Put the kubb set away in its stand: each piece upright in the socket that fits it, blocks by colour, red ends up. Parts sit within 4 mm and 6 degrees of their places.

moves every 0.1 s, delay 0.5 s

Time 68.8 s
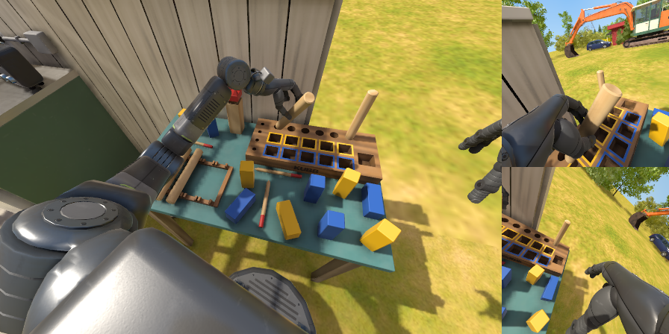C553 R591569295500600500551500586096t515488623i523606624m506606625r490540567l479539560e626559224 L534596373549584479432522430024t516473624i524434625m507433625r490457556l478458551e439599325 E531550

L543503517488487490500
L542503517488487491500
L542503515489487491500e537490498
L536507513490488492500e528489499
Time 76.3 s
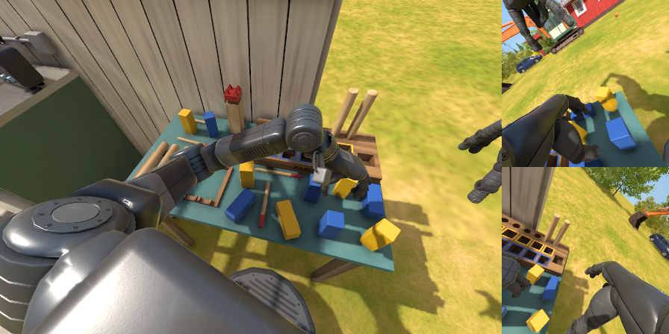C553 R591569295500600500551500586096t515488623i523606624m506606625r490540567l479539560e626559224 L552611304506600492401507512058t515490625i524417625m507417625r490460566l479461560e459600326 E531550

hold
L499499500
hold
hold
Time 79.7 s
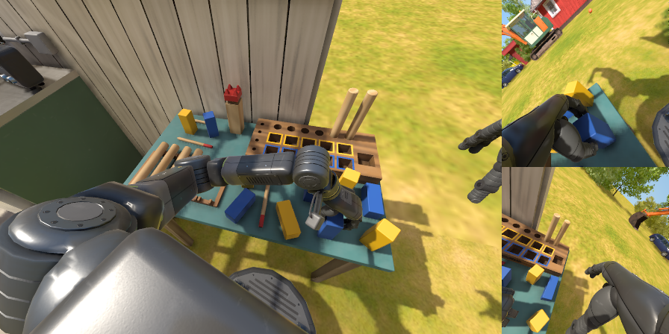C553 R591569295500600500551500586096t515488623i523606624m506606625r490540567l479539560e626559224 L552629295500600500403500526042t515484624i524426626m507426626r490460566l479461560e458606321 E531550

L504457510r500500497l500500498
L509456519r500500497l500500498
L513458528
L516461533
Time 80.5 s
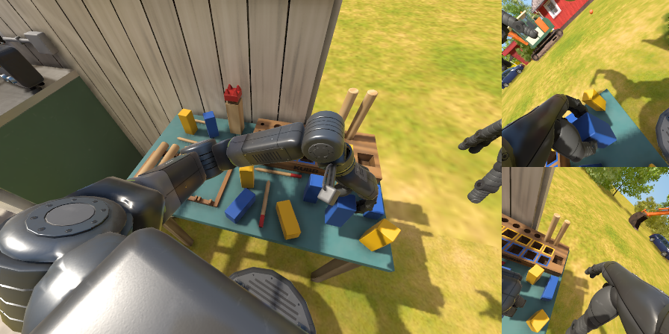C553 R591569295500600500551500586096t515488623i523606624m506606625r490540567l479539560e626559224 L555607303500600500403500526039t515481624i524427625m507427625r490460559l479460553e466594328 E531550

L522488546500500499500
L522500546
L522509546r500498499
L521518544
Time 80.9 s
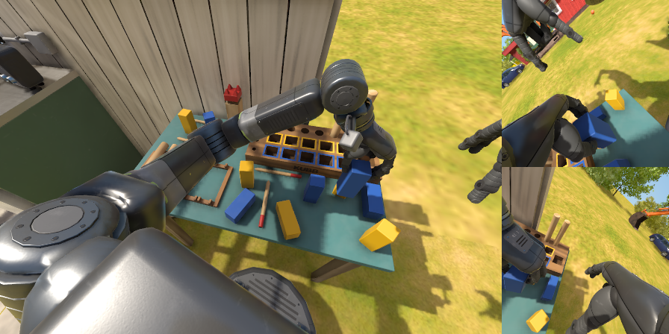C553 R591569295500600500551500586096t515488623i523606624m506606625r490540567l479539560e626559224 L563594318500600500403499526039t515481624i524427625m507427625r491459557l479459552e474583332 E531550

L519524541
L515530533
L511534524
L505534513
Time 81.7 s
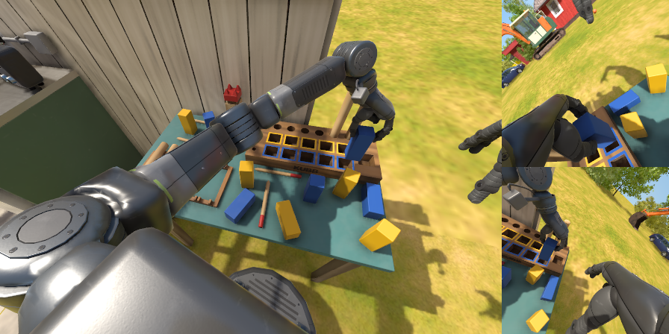C553 R591569295500600500551500586096t515488623i523606624m506606625r490540567l479539560e626559224 L580604351500600499403500526039t515481624i524427625m507427625r490457556l478459551e490574328 E531550

hold
L498501499502501500500
L498504498
L498506498502501500500
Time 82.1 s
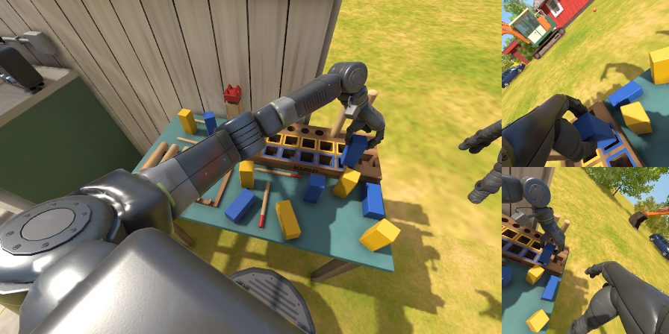C553 R591569295500600500551500586096t515488623i523606624m506606625r490540567l479539560e626559224 L581613352500600500403500526039t515481624i524427625m507427625r490457556l478459551e490578327 E531550

L499505499
L499505499
L499506499
L498508499
L498510500
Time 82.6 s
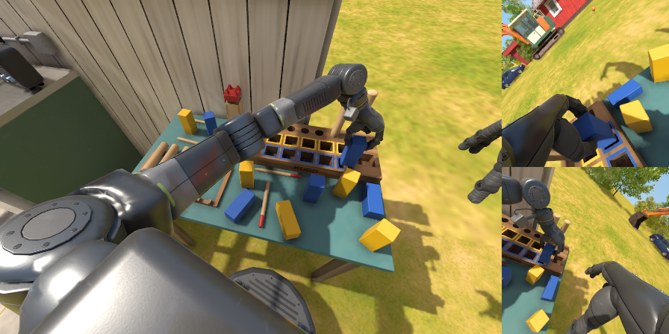C553 R591569295500600500551500586096t515488623i523606624m506606625r490540567l479539560e626559224 L580614352500600502404500527039t515481624i524427625m507427625r490457556l478459551e489579327 E531550

L499512500
L499514500
L499514499
L498512499
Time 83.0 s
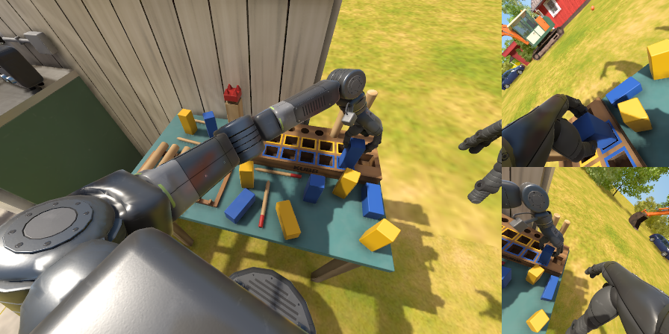C553 R591569295500600500551500586096t515488623i523606624m506606625r490540567l479539560e626559224 L580618352500600503404499527039t515481624i524427625m507427625r490457556l478459551e489580326 E531550

L499507499
hold
hold
hold
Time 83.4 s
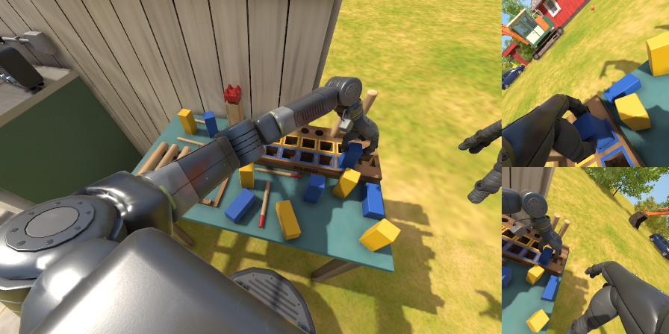C553 R591569295500600500551500586096t515488623i523606624m506606625r490540567l479539560e626559224 L580623352500600502404499527039t515481624i524427625m507427625r490457556l478459551e490583325 E531550

L498498500t501489498i499506499m500506498
L498496500t501500500i500501500m500501500
L498487500t500501500i500499500m500499500
L497477498t500501500i500498500m500498500
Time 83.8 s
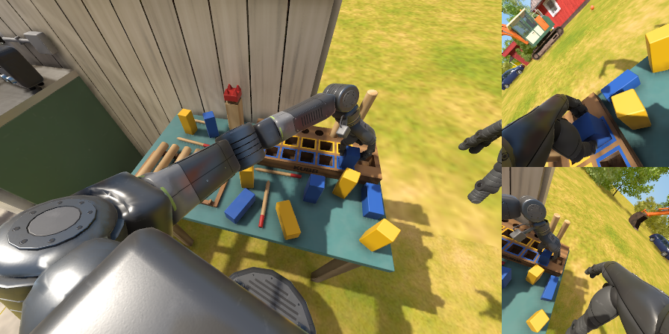C553 R591569295500600500551500586096t515488623i523606624m506606625r490540567l479539560e626559224 L580626352500600503404499527039t515481624i524427625m507427625r490457556l478459551e490584324 E531550

L489472493497500501500t500501500i500497500m500497500
L479474487493500502500t500502500i500497500m500497500e482498510
L468483480490500503500t500506500i500493500m500492500r500502504l500500502e472507510
L461494475488501503500r500501504l500501503e467515508
L457500473487501503500i500495500r500502507l501503504
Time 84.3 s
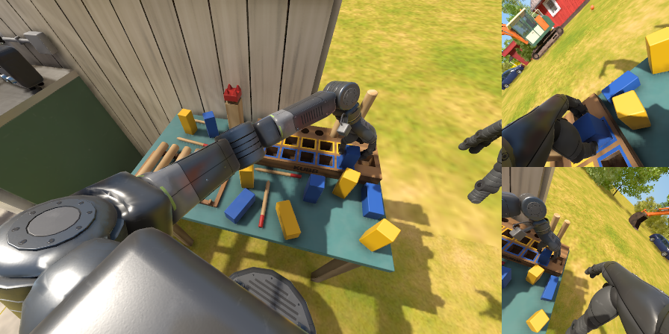C553 R591569295500600500551500586096t515488623i523606624m506606625r490540567l479539560e626559224 L580622352500600503404499527043t515484624i524425625m507425625r490457556l478459551e489582325 E531550

L457501473486501503500r500500504l501502505
L458500473486500504500r500500504l500500503
L461501474487500504500r500500502l500500503
L469506478490501503500r500500502
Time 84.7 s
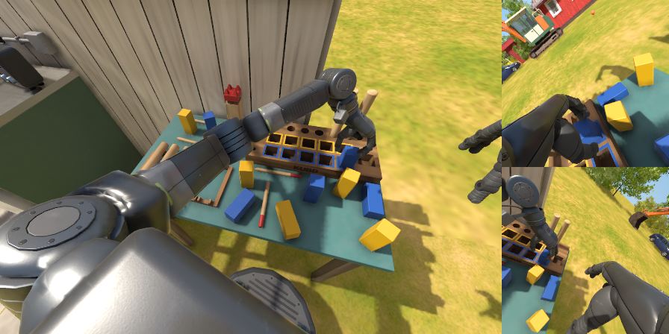C553 R591569295500600500551500586096t515488623i523606624m506606625r490540567l479539560e626559224 L569615344497600491404499527055t515488624i524419625m507418625r490458559l478459553e479585329 E531550

L479511484493501502500
L489508492r500501501l501500501
Lr500501501
L499499499l500500501
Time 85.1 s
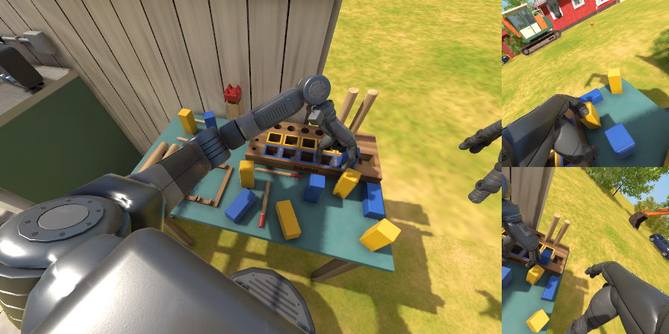C553 R591569295500600500551500586096t515488623i523606624m506606625r490540567l479539560e626559224 L552615333492596473404500528058t515490624i524417625m507417625r490459564l478460557e465593329 E531550

hold
hold
hold
hold
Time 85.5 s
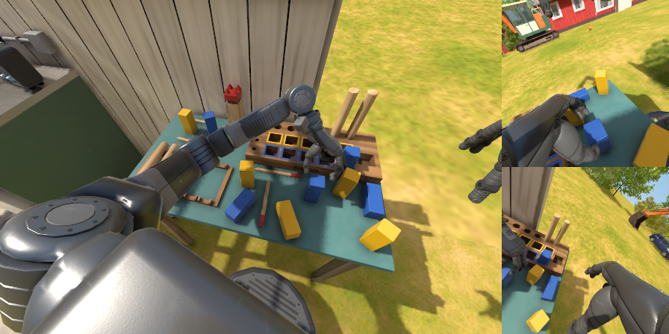C553 R591569295500600500551500586096t515488623i523606624m506606625r490540567l479539560e626559224 L547618328490594467404500528058t515490624i524417625m507417625r490460565l479461559e460596328 E531550

L500500499
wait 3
L499508498500498500500
L499517496500497500500
L498521495
L498518495500499500500
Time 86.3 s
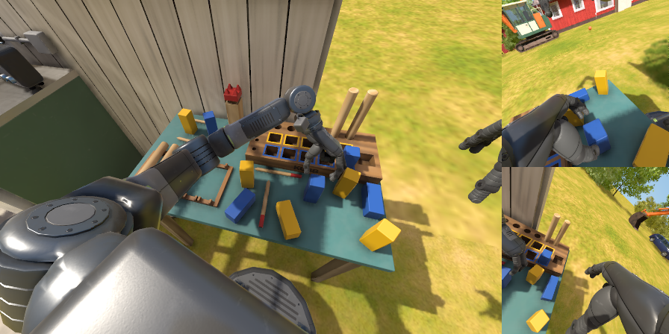C553 R591569295500600500551500586096t515488623i523606624m506606625r490540567l479539560e626559224 L547618328490594467404500529058t515490624i524417625m507417625r490460566l478461560e460596328 E531550

L498515496
L498510497
L498505498
L499501499
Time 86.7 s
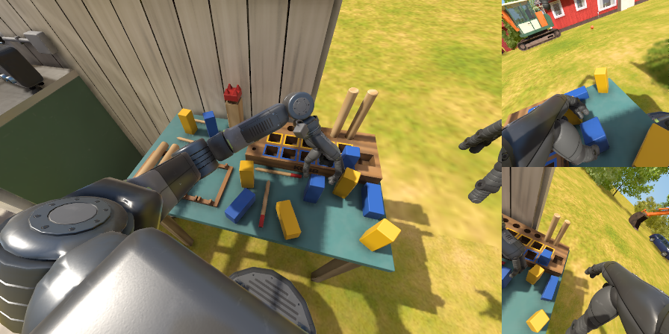C553 R591569295500600500551500586096t515488623i523606624m506606625r490540567l479539560e626559224 L547624327491594467403500526058t515490624i524417625m507417625r490460566l478461560e458599326 E531550

hold
hold
hold
Lt500497500i500503500m500503500
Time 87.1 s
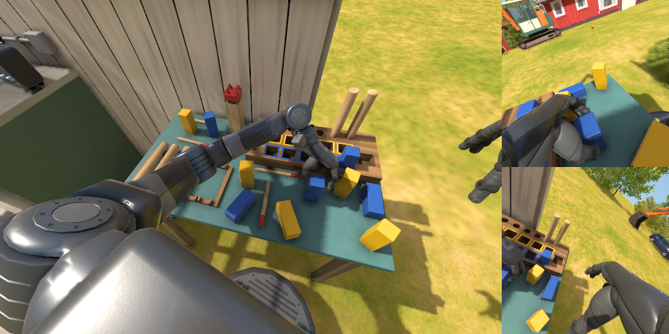C553 R591569295500600500551500586096t515488623i523606624m506606625r490540567l479539560e626559224 L546629326491594467403500526058t515490624i524417625m507417625r490460566l478461560e457601325 E531550

Lt500495500i500505500m500505500
Lt500495500i500505500m500505500
Lt500495500i500505500m500505500
Lt500496500i500505500m500505500
Lt500496500i500505500m500505500
Lt500496500i500505500m500505500
Lt500499500i499500500m500501500
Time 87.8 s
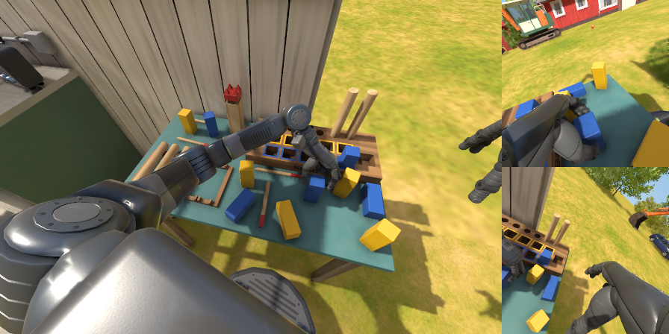C553 R591569295500600500551500586096t515488623i523606624m506606625r490540567l479539560e626559224 L546629326491594467403500526051t515487624i524420625m507420625r490460566l478461560e457601325 E531550

Lt500491499i499503500m499504499r500500499l501500499
Lt501482497i499507499m499507498r500500497l501500497
L499497500t501478495i499510498m499510497
L499487500500498500500r500500497l501500497
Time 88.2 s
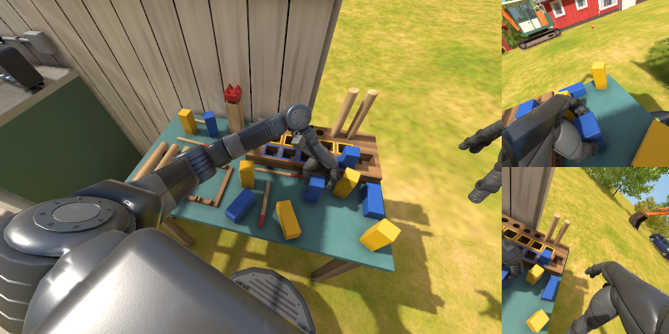C553 R591569295500600500551500586096t515488623i523606624m506606625r490540567l479539560e626559224 L546629326491594467403500526042t515483625i524426625m507426626r490460566l478461560e457601325 E531550

L499476500500496500500t502478495i499513497m500513496r500500497l501500497
L499471500500491499500
L499474500500486499500r500500497l500500498
L500479503500482500500i499512498r500500497l500500498
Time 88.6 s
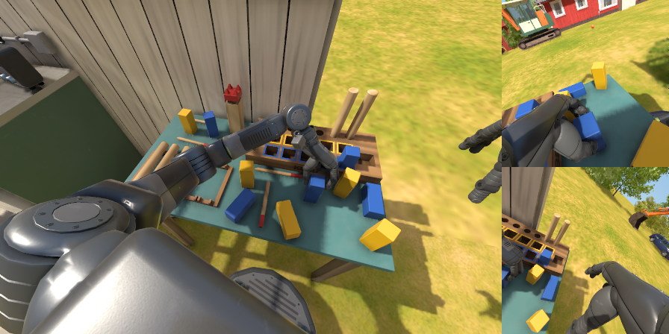C553 R591569295500600500551500586096t515488623i523606624m506606625r490540567l479539560e626559224 L546629326491594467403500526040t515481624i524426626m506426626r490460563l479461557e457601325 E531550

L502482508500481500500
L505485512500481500500
L507486514500481500500r499499498l500499499
L508488516500481500500
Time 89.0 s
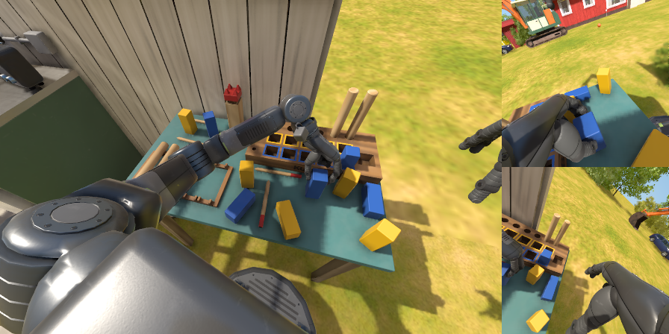C553 R591569295500600500551500586096t515488623i523606624m506606625r490540567l479539560e626559224 L546619326496594466401500514039t515481624i524427625m506427625r490460560l479461554e455599326 E531550

L508489517500481500500
L508490518500481500500r500498499l500499499
L509490518500481499500
L509490518500481500500
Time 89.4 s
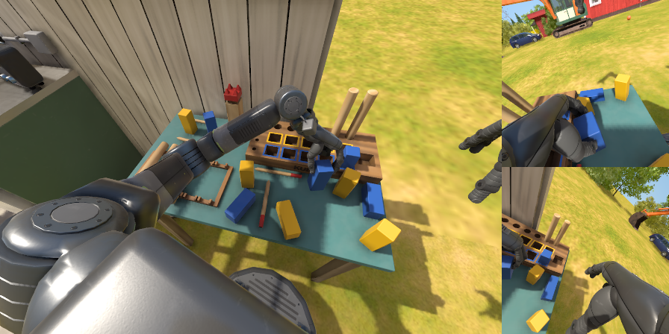C553 R591569295500600500551500586096t515488623i523606624m506606625r490540567l479539560e626559224 L549613331504594466401500486039t515481624i524427626m506427625r490460558l479461553e453598327 E531550

L509490518500481500500
L509490518501481500500
L509491518501481500500
L509491517500480500500
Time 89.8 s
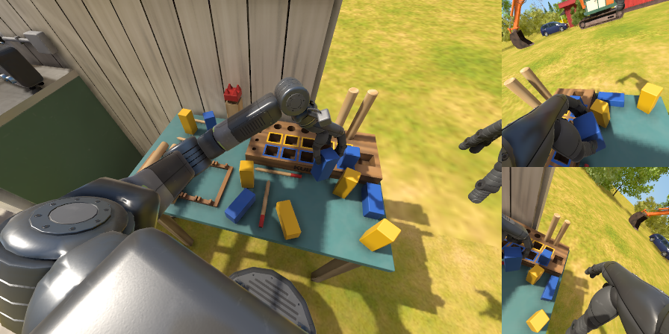C553 R591569295500600500551500586096t515488623i523606624m506606625r490540567l479539560e626559224 L553609338514594468408500460039t515481624i524427626m506427625r490458556l478459551e455597328 E531550

L509491517500481500500
L509492517501481500500
L508494515501481500500e513494501
L506498512500481500500
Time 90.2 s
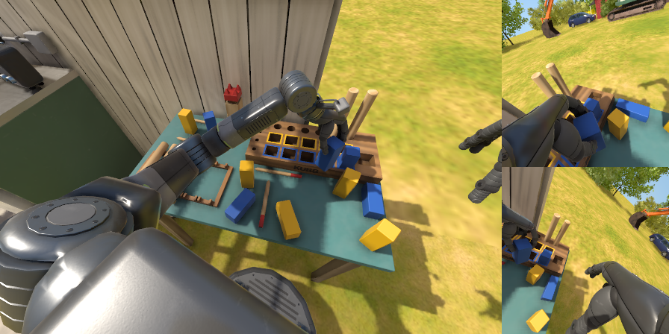C553 R591569295500600500551500586096t515488623i523606624m506606625r490540567l479539560e626559224 L557606346522594473423500437039t515481624i524427626m506427625r490458556l478459551e459595329 E531550

L505502510500481500500
L503509506500482500500
L500515502501483500500
L499520499501487500500
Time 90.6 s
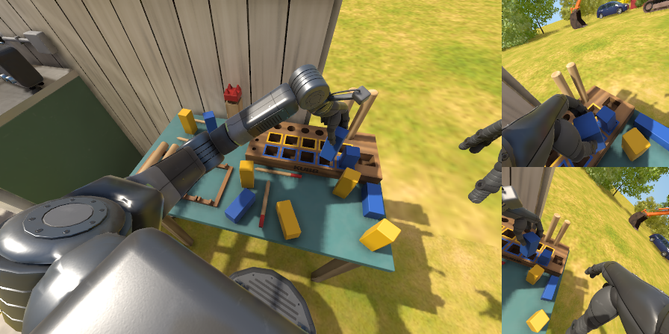C553 R591569295500600500551500586096t515488623i523606624m506606625r490540567l479539560e626559224 L562604354528594480443500418039t515481624i524427626m506427625r490458556l478459551e464594329 E531550

L499522498500491500500
L499514499500495500500
hold
L499499500
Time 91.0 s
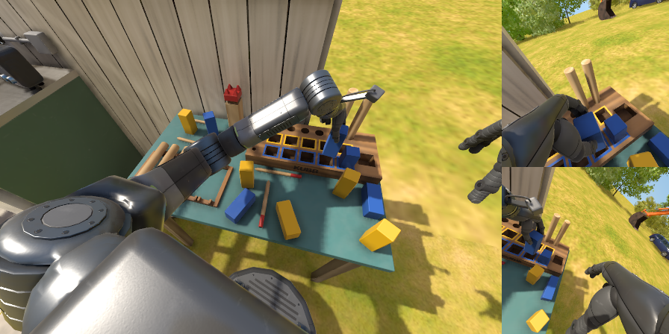C553 R591569295500600500551500586096t515488623i523606624m506606625r490540567l479539560e626559224 L563607357532594488466500406039t515481624i524427626m506427625r490458556l478459551e468595327 E531550

hold
hold
L499501499500500499500
L498504500
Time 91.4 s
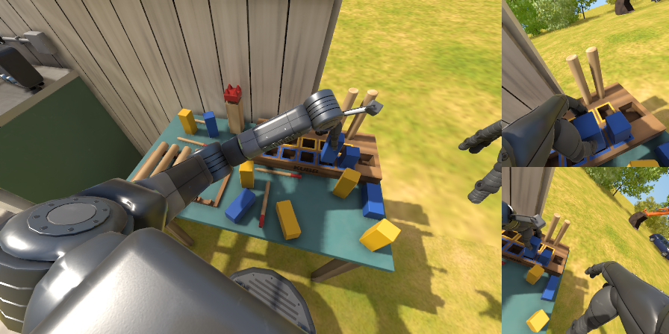C553 R591569295500600500551500586096t515488623i523606624m506606625r490540567l479539560e626559224 L564614357533594491474500403039t515481624i524427626m506427625r490458556l478459551e468599325 E531550

L498506500500500499500
L499506500
L499506499
L499506499
L499507500
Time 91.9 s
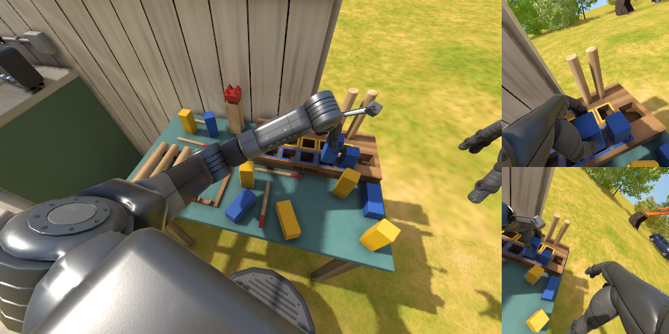C553 R591569295500600500551500586096t515488623i523606624m506606625r490540567l479539560e626559224 L564615357534594491474500403039t515481624i524427626m506427625r490458556l478459551e468600324 E531550

L499510500
L499513499
L499515499
L499514499
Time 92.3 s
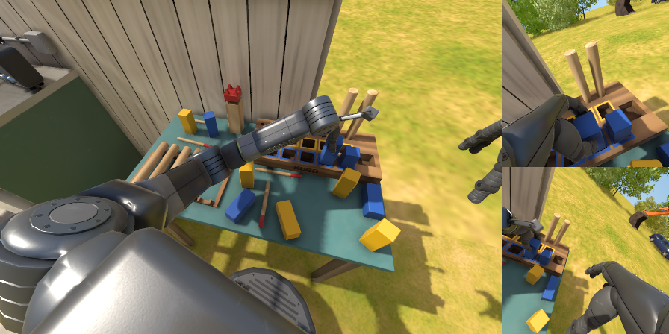C553 R591569295500600500551500586096t515488623i523606624m506606625r490540567l479539560e626559224 L564618357534594491474500403039t515481624i524427626m506427625r490458556l478459551e467601323 E531550

L499512500e496502499
hold
L498502500
hold
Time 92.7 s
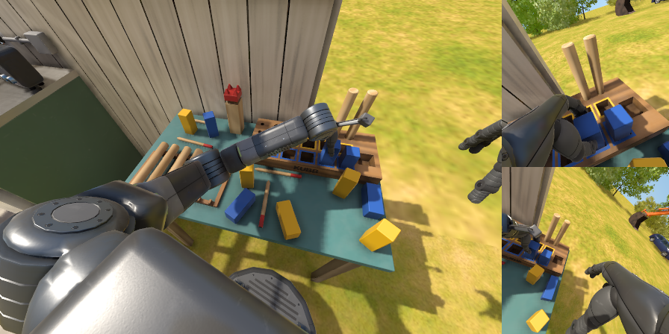C553 R591569295500600500551500586096t515488623i523606624m506606625r490540567l479539560e626559224 L564623357534594491474500403039t515481624i524427626m506427625r490458556l478459551e466603322 E531550

hold
hold
L499499500t500489498i499506499m500506499
L499496500t499500500i500501500m500501500
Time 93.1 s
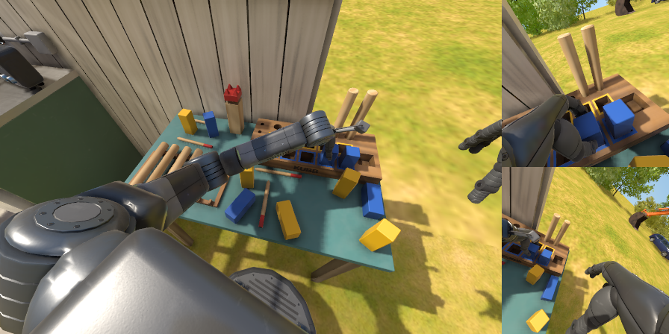C553 R591569295500600500551500586096t515488623i523606624m506606625r490540567l479539560e626559224 L564627357534594491474500403039t515481624i524427626m506427625r490458556l478459551e465604322 E531550

L498486500t500501500i500499500m500499500
L495475500t500501500i500498500m500498500
L483470504500499500500t501501500i500497500m500498500
L470473508500497502500t501502500i500497500m500497500
L457481512500495503500t500507500i500492500m500492500r500500503l500500502
L450489514500494504500t500505500r500501504l500501503
L447494515499493504500r500503504l501502507e463495506
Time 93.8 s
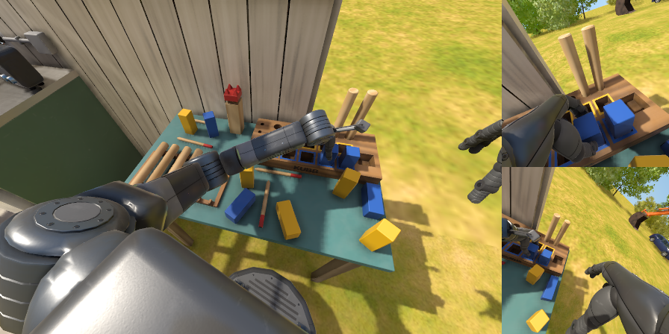C553 R591569295500600500551500586096t515488623i523606624m506606625r490540567l479539560e626559224 L563624357534594491474500403043t515484625i524426626m507426626r490458556l478459551e465602323 E531550

L447494515499493504500t500501500r500501505l501501505
L447494515500494504500
L447495515500494505500r500499503l500500502
L448495514500494505500r500500502
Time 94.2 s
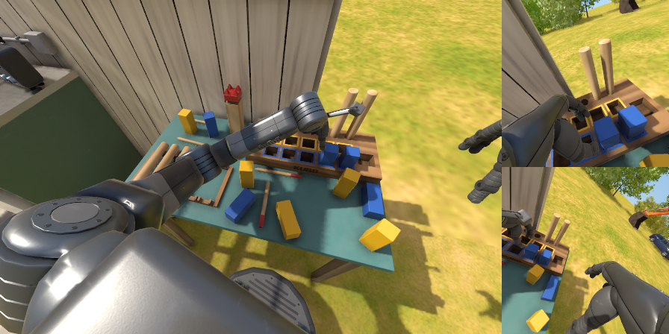C553 R591569295500600500551500586096t515488623i523606624m506606625r490540567l479539560e626559224 L550615361532595493479500402053t515488625i524420626m507420626r490458558l478459552e456600326 E531550

L448494514499493505500r500500502
L448494515499493504500e464487497
L448494515500493504500r500500501e463486496
L448495515500493504500
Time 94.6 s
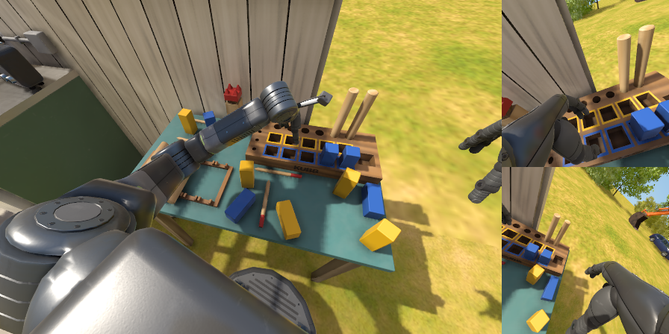C553 R591569295500600500551500586096t515488623i523606624m506606625r490540567l479539560e626559224 L528613367527596495489499401058t515490625i524417626m507417626r490459563l479461558e440598327 E531550

L448495514500494505500
L448494514500494505500
L449493514500493504500l500500501
L448494515500493504500
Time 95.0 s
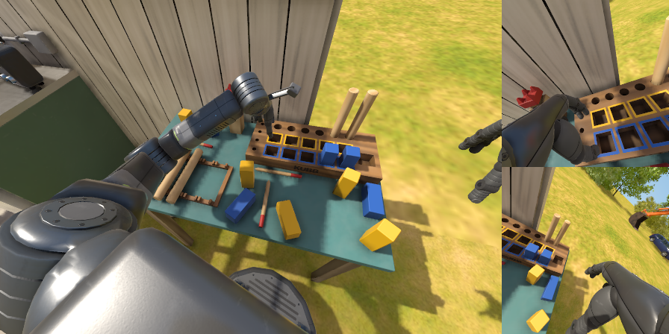C553 R591569295500600500551500586096t515488623i523606624m506606625r490540567l479539560e626559224 L507611374521598497498497400058t515490624i524417626m507417626r490459565l478461559e425593325 E531550

L448494515500493504500
L449495516500493505500
L451496518500493505500e478480491
L454499523500492505500
